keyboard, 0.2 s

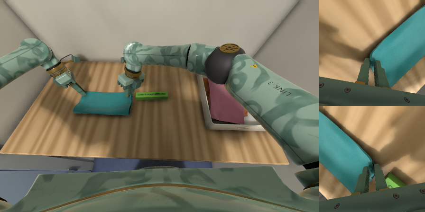R -150 456 333, -31 94 -15, 63 32 71, 14. L -383 458 342, 30 94 -19, 56 -33 -76, 12. Base. Camera 483, 0 87 50, 100 0 0

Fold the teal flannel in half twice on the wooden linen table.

R> d2 r1 w3 i3 e1 l4 z8 L> a2 r1 w3 i4 q1 j4 z8
